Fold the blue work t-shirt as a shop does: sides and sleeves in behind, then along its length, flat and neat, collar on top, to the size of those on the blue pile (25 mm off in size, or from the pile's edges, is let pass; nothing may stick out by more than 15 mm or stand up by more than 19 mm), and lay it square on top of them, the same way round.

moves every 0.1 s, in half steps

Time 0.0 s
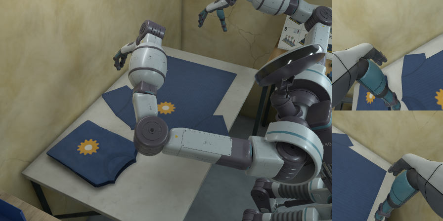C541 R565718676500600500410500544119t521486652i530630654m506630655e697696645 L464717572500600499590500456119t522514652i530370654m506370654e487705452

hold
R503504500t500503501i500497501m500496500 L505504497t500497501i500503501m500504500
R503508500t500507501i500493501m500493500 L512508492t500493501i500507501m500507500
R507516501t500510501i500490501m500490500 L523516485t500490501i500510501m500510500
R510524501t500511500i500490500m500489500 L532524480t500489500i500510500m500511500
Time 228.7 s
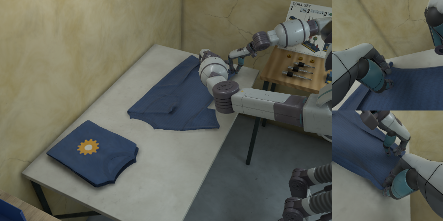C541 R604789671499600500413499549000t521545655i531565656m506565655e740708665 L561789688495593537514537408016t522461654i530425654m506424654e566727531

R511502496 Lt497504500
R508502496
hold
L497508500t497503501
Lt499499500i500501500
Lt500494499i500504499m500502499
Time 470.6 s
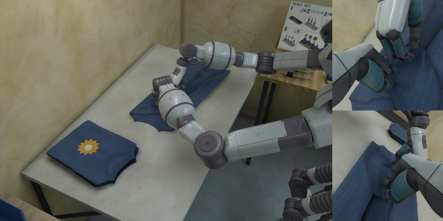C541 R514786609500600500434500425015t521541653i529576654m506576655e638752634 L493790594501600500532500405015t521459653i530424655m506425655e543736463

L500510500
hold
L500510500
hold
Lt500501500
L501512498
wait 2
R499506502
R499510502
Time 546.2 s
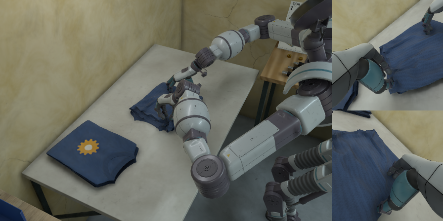C541 R521791621498600500401498511093t522502654i530615655m506615654e642725686 L503777556500600501582500443012t522458652i530427654m506424654e537726425

Lt500499500i500499500
Lt500495499i500502499m500502500
Lt500502501i500498500m500499500
hold
hold
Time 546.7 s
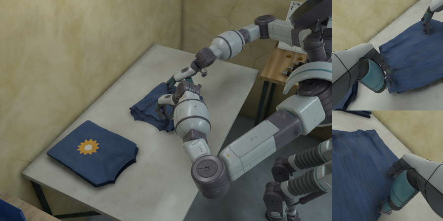C541 R521791621498600500401498511093t522502654i530615655m506615654e642725686 L503777556500600501582500443012t522457652i530426654m506425654e537726425

hold
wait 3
L500504500
hold
L503508500
L504508498
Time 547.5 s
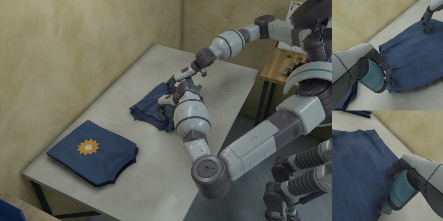C541 R521791621498600500401498511093t522502654i530615655m506615654e642725686 L504778556500600501582500443014t522459653i530425654m506424654e537727425

L505512497
L507510495e502496494
L507512495
L505512497
L507514498
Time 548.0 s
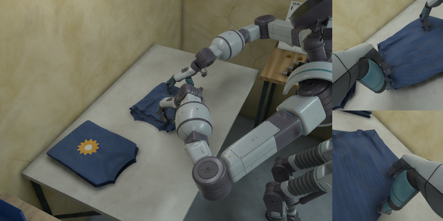C541 R521791621498600500401498511093t522502654i530615655m506615654e642725686 L505781555500600501582500443014t522459653i530425654m506424654e538727423

L507514498
L505512497
L505514497
L505514497
L505514497
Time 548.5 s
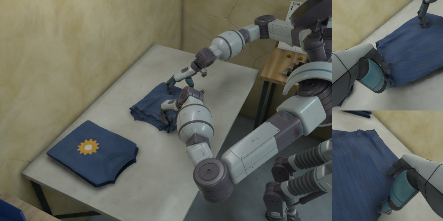C541 R521791621498600500401498511093t522502654i530615655m506615654e642725686 L507784554500600501582500443015t522459653i530425654m506424654e539728422

L505514497
L505514497
L505514497
L504514498
L504514498
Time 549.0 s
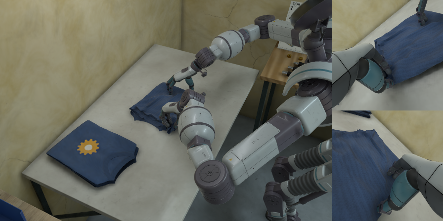C541 R521791621498600500401498511093t522502654i530615655m506615654e642725686 L508787553500600501582500443015t522459653i530425654m506424654e540729421

L504512498
L503508497
L501506498
hold
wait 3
L499502502
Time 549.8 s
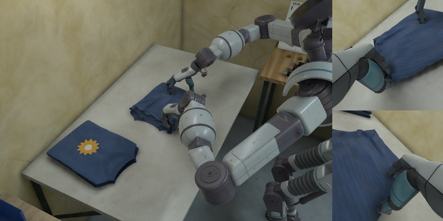C541 R521791621498600500401498511093t522502654i530615655m506615654e642725686 L509788553500600501582500443015t522459653i530425654m506424654e540730421

L499506502
L500510500
L500512500
L499512502
L499512502
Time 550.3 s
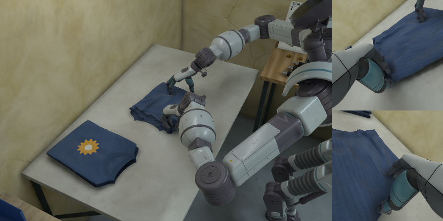C541 R521791621498600500401498511093t522502654i530615655m506615654e642725686 L509790553500600501582500443014t522459653i530425654m506424654e541731421

L499510502
L498510499i500499501m500500501
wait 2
L500510500
R502514501
hold
R503512500 L500512500
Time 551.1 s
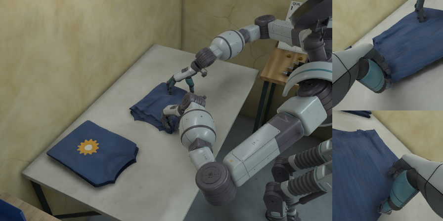C541 R521791621498600500401498511093t522502654i530615655m506615654e642725686 L509791553499600501582501443014t522460653i530425655m506425654e541731421

Li500498500
hold
hold
Ri500499500 L500504500t500504500i500493501m500495501
L500494500497500497500i500492501m500493500
R502512501 L498480499497498497500
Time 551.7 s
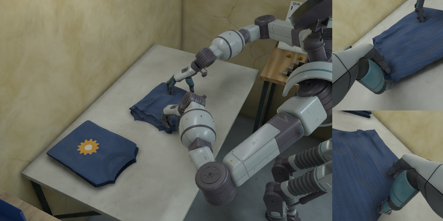C541 R521791621498600500401498511093t522502654i530615654m506615654e642725686 L509790553500600500582500443022t521463653i530419655m506420654e541731421

L497466500i500495500m500495500
L497456500i500499500m500501500
L496450502498500499500i500503500
L491450498
L484452494
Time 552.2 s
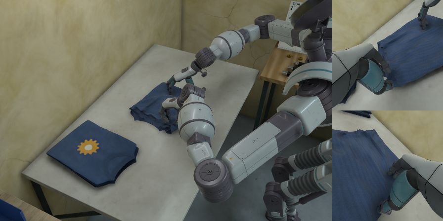C541 R521791621498600500401498511093t522501654i530615654m506615654e642725686 L508778552501600499583499444023t521463653i530420655m506420654e539727422

L473454488e495470491
L466456485
L460458482
L457462480
L454466480
